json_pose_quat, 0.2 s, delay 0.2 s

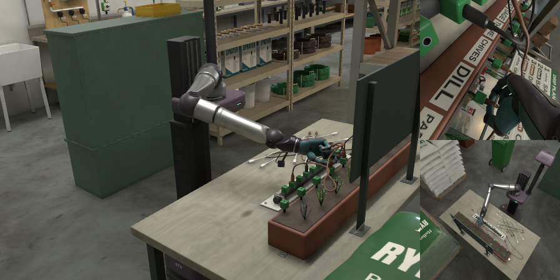R 762 -149 147, 92 -32 -22, 32 95 -2, 2, tips 16 35 106, 18 58 109, 7 45 63, -10 43 56, -22 42 51. Base. Camera 1397 -1479 845, -63 68 -38, 75 66 -6
{"arm": {"position": [0.762, -0.149, 0.147], "rotation": [0.614, 0.120, 0.772, -0.110], "gripper": 0.002, "thumb": [0.016, 0.035, 0.106], "index": [0.018, 0.058, 0.109], "middle": [0.007, 0.045, 0.063], "ring": [-0.010, 0.043, 0.056], "little": [-0.022, 0.042, 0.051]}, "base": [0.000, 0.000, 0.000]}

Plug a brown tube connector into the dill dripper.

{"arm": {"position": [0.762, -0.149, 0.146], "gripper": 0.009, "thumb": [0.017, 0.029, 0.106], "index": [0.017, 0.064, 0.108], "middle": [0.007, 0.043, 0.070], "ring": [-0.010, 0.041, 0.061], "little": [-0.021, 0.040, 0.056]}}
